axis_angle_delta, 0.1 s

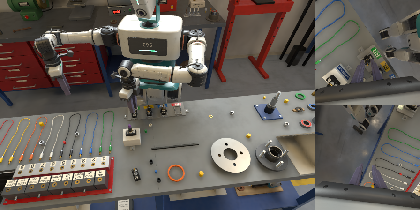R 359 -403 142, 0 0 -100, 88 48 0, 34. L 369 -49 58, 0 1 -100, -98 21 0, 23. Base. Camera 1007 204 797, -67 -13 -73, -16 99 -3

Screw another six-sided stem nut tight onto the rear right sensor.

left position: 0.0 0.1 0.0; rotation: -0.01 -0.01 1.00 26.5
base: 0.0 0.0 0.0
